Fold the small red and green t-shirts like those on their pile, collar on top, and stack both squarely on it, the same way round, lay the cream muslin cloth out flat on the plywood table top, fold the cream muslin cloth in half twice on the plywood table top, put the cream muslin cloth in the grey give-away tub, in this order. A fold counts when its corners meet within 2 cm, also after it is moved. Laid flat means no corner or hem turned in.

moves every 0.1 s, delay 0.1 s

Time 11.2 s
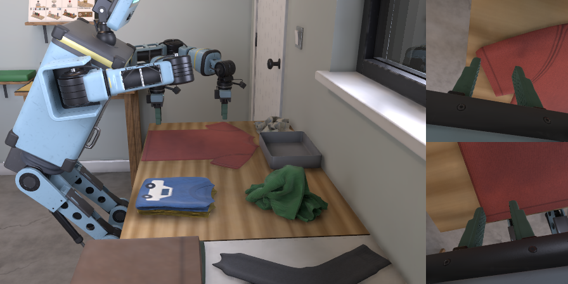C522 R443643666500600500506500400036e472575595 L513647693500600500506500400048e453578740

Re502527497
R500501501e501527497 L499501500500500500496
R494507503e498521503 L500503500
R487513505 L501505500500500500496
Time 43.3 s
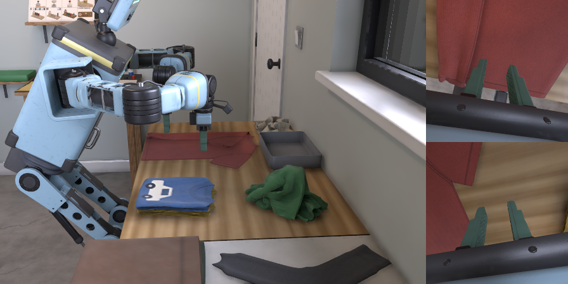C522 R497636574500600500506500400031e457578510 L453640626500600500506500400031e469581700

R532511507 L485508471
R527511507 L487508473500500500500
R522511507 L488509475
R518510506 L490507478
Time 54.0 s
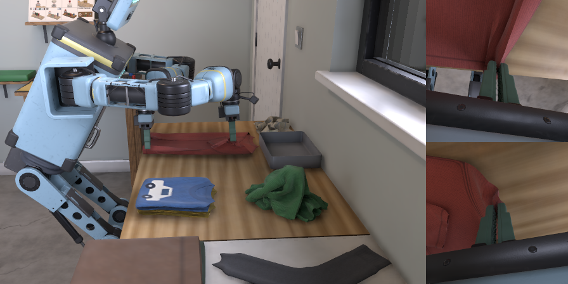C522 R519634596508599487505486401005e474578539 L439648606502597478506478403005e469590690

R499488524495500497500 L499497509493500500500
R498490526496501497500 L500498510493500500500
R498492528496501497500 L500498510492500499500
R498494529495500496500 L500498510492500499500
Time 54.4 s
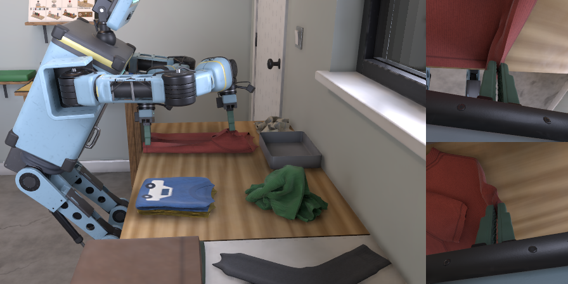C522 R518629607513597480503479402005e476575551 L439646610502594467506467406005e468592700

R498497529495500496500 L499499510493500500500
R498500528496501497500 L499500510493500500500
R498504528497501497500 L499501510493500499500
R498507528497501497500 L500502510493500499500
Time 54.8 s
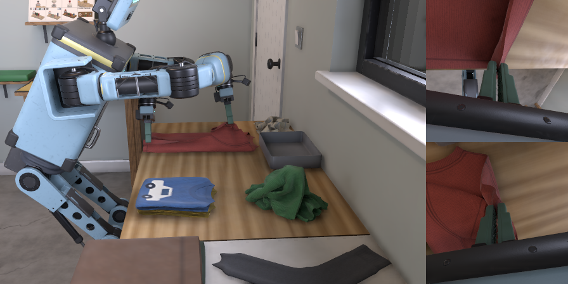C522 R518628619517595473501473404005e478574565 L438646614503590457505457410005e465595711

R498509527497500497500 L499503510493500500500
R498510525496500497500 L500503509494500500500
R498511524496501497500 L500503508495500500500
R498512522497501498500 L499503507495500500500
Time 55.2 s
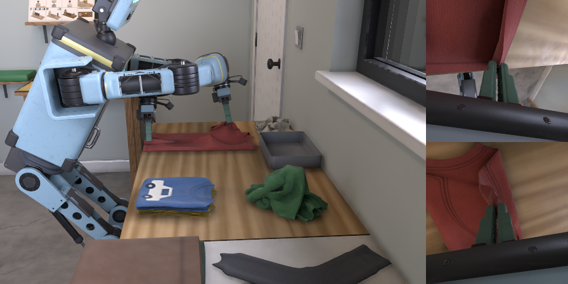C522 R517632631521592468499467405004e477576579 L438647618503585448505448415005e461599721

R498514520497501498500 L499504507495500499500
R499515518497500498500 L500504506495500499500
R499515516498500498500 L500504505495500500500
R499515514498501498500 L500504504495500500500
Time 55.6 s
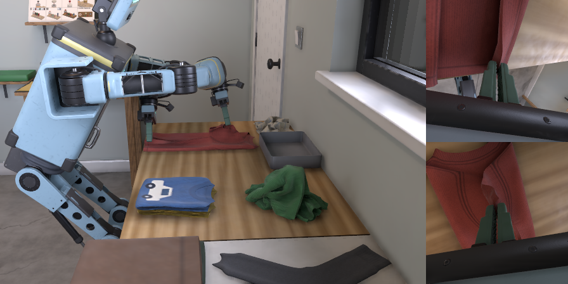C522 R516638639524590463497463407004e474580589 L438648621504581442505442419005e457603728

R499515512 L500503504496500500500
R499515510499500499500 L500503504496500500500
R500514508498500499500 L500504503496500500500
R499514506 L500504502496500500500
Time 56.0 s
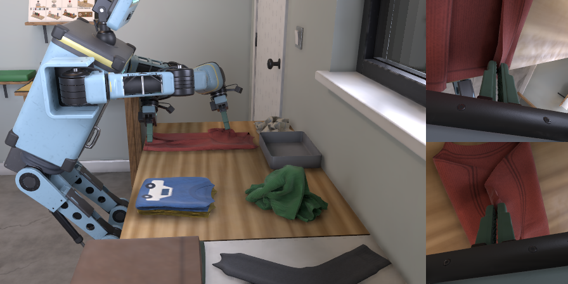C522 R516644644525589461495461408004e471584597 L438650623504577437505437423005e453605733

R499514505499500499500 L500503503497500499500
R500509503 L500502502498500499500
L500501500
hold
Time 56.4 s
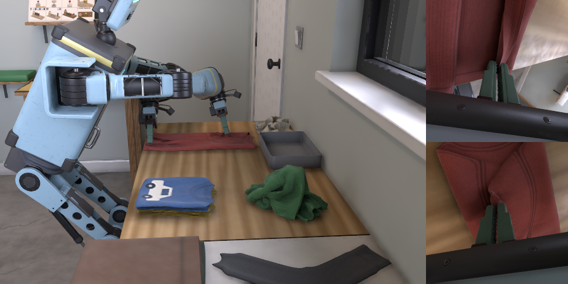C522 R516649646526588460495460409004e470586599 L438651624504575434504434425005e451607736

hold
hold
hold
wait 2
R500500499502500501504 L500499500502500501500e506493495
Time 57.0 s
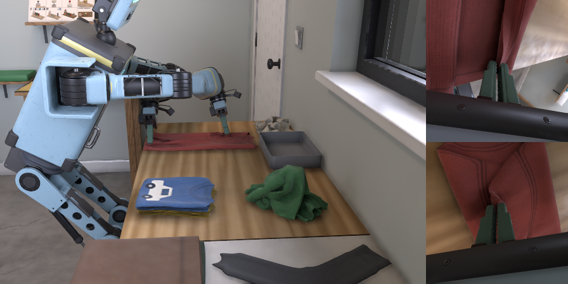C522 R516649646526588460495460409004e470586599 L438651624504575434504434425005e451607736

R500500497504499502509 L500498499504500501506
R501499496505499502500 L501498498506500500500
R501499496505499501518 L501498498506500500511
R500499497505499501500 L501498498506500500500
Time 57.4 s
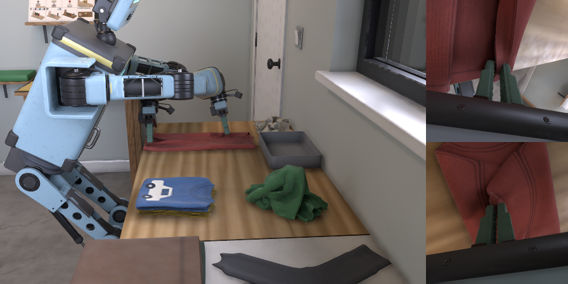C522 R516648644524591466497466406010e473586593 L438650623504580440505439421017e455603731

R500499497506499502522 L501498498507500501507
R500499496507498503500 L502499498507500501500
R500500496507498502508 L502499498507500500506
R500500497507499502500 L501500498508500500500
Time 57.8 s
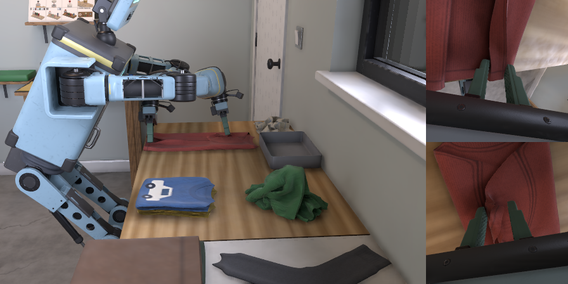C522 R516648643522594475500475403040e475586586 L439650622503585448505448415030e460600725

R500500498507499502500 L501500499509500501500
R500500497508498503500 L501500499511500501500
R500501498509498503503 L501501498512500501500
R501502497509498503500 L502501498513500501500
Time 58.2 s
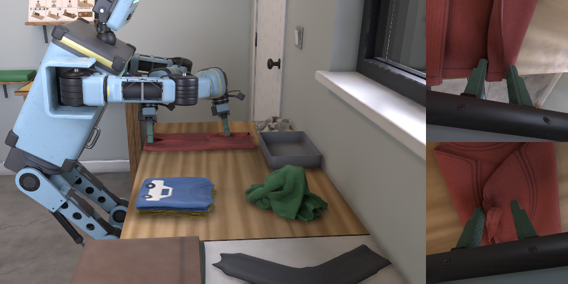C522 R516648642519597487503487401043e477587578 L439650622502592462506462408030e464595715

R501502498510498503500 L502501499513500501500
R500501498510499503500 L501501499514500501500
R500501499510499503500 L501502499514500501503
R500501500510498503500 L501501500514500501500
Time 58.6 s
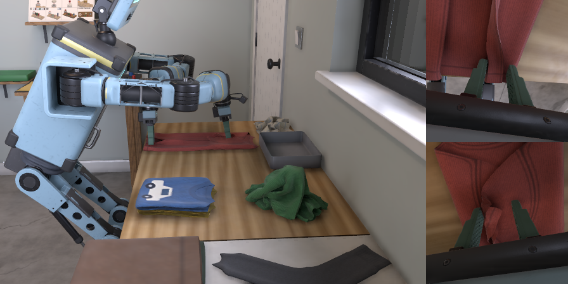C522 R516649641515599502505501400043e477589570 L440651621501598482506482402033e468590703

R500501501510498503503 L500501502514500501500
R499501504509499502500 L500501504512500500500
R498501508508499501500 L499501506511500500500
R497500512507499500500 L499501509510500501497
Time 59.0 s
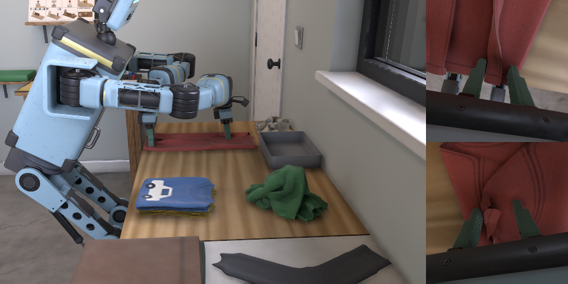C522 R516649643512598516508515401046e477592564 L440651623500600500506500400033e469587693

R497500515506499500500 L499501512510500501496
R496500517506499500500 L500501513509500501500
R496499518505499501500 L499500513508500501503
R495499521 L499500513505500500500e500494502
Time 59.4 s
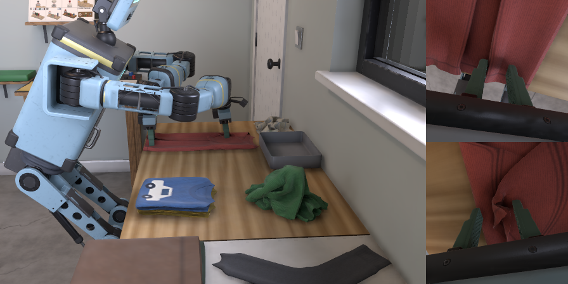C522 R514649650511596525509524403046e477594566 L440652628499599514506514401032e469585691

R493500524501500500500 L499500514503500500500
R491500526 L499500516
R492500523 L498501517501500500500
R493498516 L499500517
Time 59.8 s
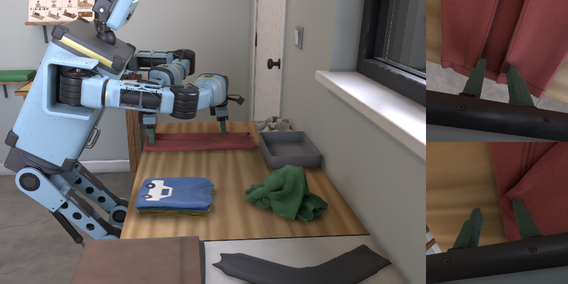C522 R511649660511596525509524403046e476594575 L439652635499599517506517402032e469584696

R493498509499500500497 L500499516
R493495502497500501500 L501496515498500500500
R494491497495501502496 L502494514495500500500
R494486493495501502500 L503490513494500500500
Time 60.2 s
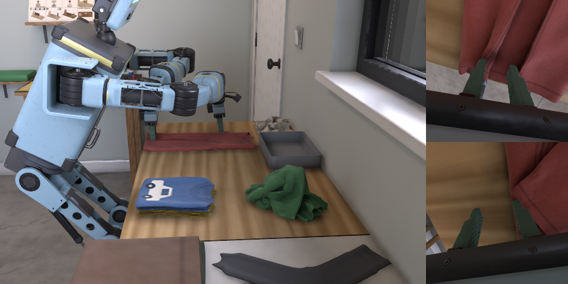C522 R508647662510597521508521402046e476592578 L440650641499599513506513401032e468583705

R494483490495500502500 L503487512494500499500
R495481487495500502500 L504485512494500499500
R495480486496501502500 L504484511495500500500
R496481484496501502500 L504484511496500500500
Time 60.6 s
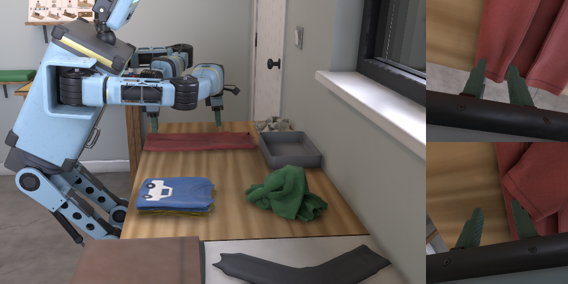C522 R506639657508599515507514401042e477587576 L441644646500600505506505400032e465579717

R496482484496500502500 L503486510496500500500
R498489490497500501497 L502491506
R499496497499500501497 L501497502499500500500
hold
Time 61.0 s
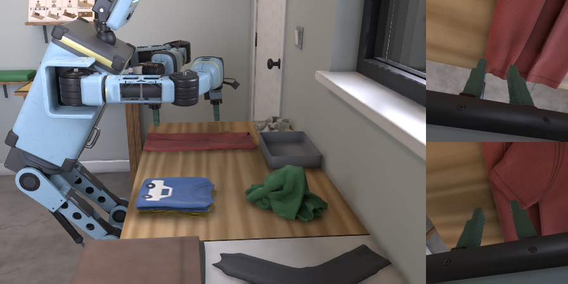C522 R505634653506599511506511401039e477583574 L442640649500600500506500400032e463577723

hold
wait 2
B496501500
B486503499
B475506498
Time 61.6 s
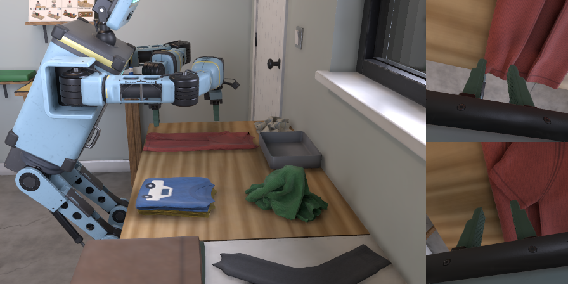C522 R504634653505599511506511401039e475584574 L442640649500600501506501400032e460578723

R497498500500500499500 B472507497
B481505498
hold
hold
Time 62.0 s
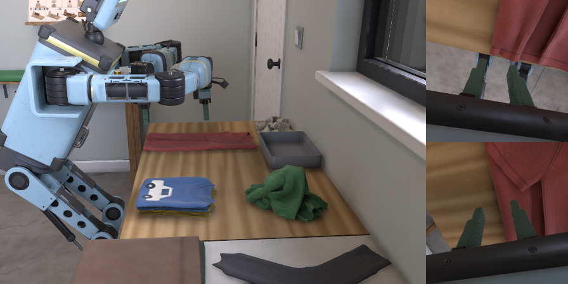C522 R493633654507599511506511401039e466584575 L430640651501600500506500400032e452578724

hold
hold
hold
hold
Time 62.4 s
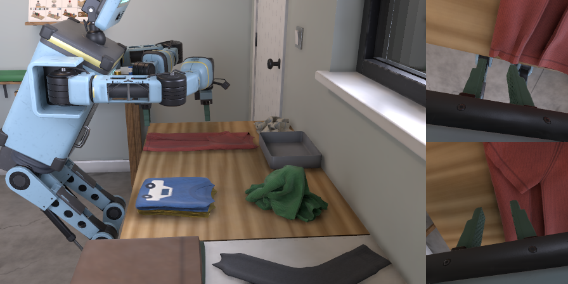C522 R495634654506599511506511401039e467584575 L432640650500600501506501400032e453578724

hold
R499500488501504501500 L503500503499496500500
R498499477501508502500 L505500507498492501500
R497499470502510503500 L506500509497489501500
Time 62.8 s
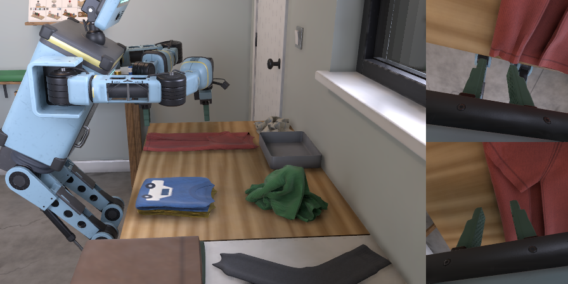C522 R494634650505599512502512401039e467584569 L433640651500600500510500400032e452578727

R497500469502511503500 L507500509497488501500
R496500468502512503500 L508500509497488501500
R495500468502512504497 L508500509497488501500
R494500467502513504500 L507500509497487501500
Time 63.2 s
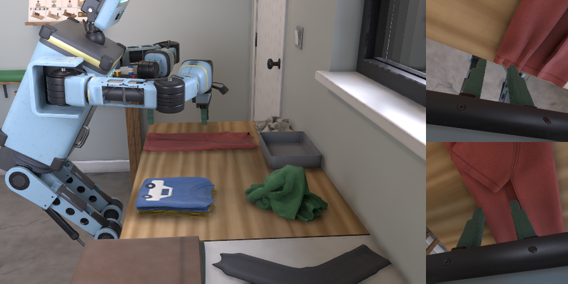C522 R493634637503599514484515402039e466586554 L436640655499600495527496404032e447580735

R492500467502514504497 L507500509497486501500
R491500468503514504500 L507499508496485501500
R491500469503515505500 L507499507496484501500
R490499472502516505500 L506500507496484501500
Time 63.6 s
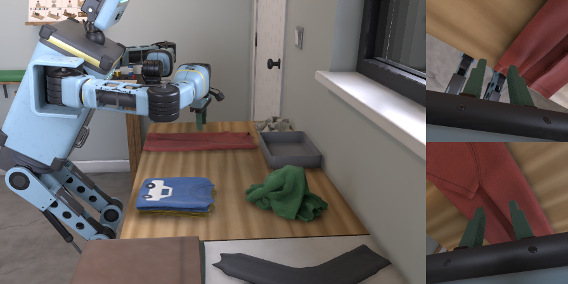C522 R489634623501598518463517409035e462588539 L439640659498599489547491412032e442581743

R489500475502516505500 L505500506496484501500e489500513
R489500480503516505497 L504500504496483501500
R488500484503516505500 L503500502496482501500
R486500490503516505500 L501500500496483502500
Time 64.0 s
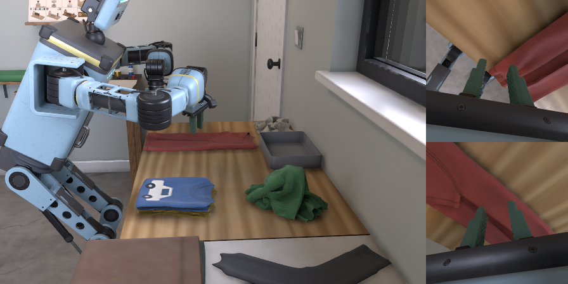C522 R484633613499597522441518421032e457589528 L441640661500599483568488428032e438582748

R484501494503515505500 L500501499496485503500
R479502496503514505500 L499501498496486503500
R474503497503514505500 L498502497495486503500
R470505498502514505500e491502486 L497502496495486503500
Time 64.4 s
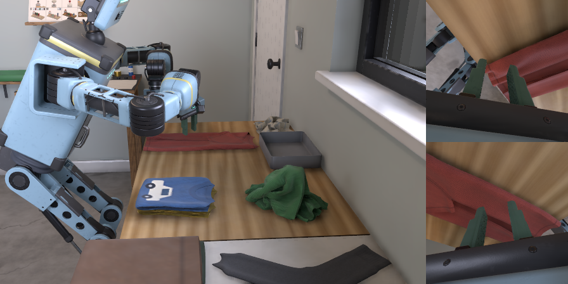C522 R476634610498596527424516437032e453591522 L441640661500597477583487446032e436584750

R467506499502513505500 L496503495495487504500
R466506499503513504500 L496504494496487504500
R465508499503513504500 L496504494496486503500
R467508499503513505500 L497504493496486503500
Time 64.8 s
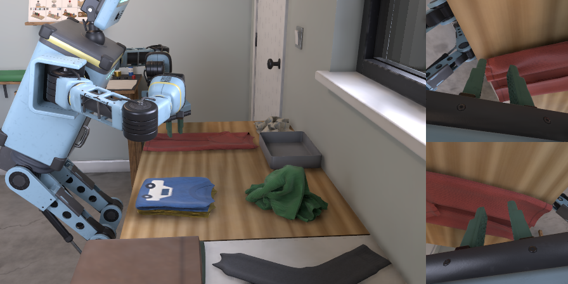C522 R462637610498595532412513455032e449593516 L440641658500596470593489465032e434587751

R470508501503513505500 L497504494495487504500
R475508501502513505500 L498504494495488504500e497504502
R478507501502512505500 L499504494496488503500
R483507501502510504500 L499504494498490502500
